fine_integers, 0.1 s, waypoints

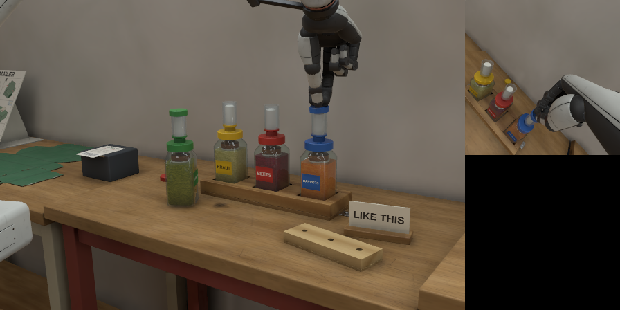R 524 -563 243, 9 -1 -100, 99 -9 9, 0, tips 22 60 176, 34 73 178, 9 73 177, -14 60 80, -31 59 72. Base. Camera -568 -695 393, 93 27 -24, 27 -96 -3
52430,-56309,24279,22685,20798,897,0,2176,6021,17595,3355,7286,17815,891,7300,17705,-1409,5998,7986,-3111,5931,7228,0,0,0

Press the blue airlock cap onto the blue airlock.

52630,-56379,24937,22533,20832,825,9,2273,6798,17358,3275,6854,17650,867,7015,17574,-1414,6173,7899,-3048,5886,7219,26,21,-2
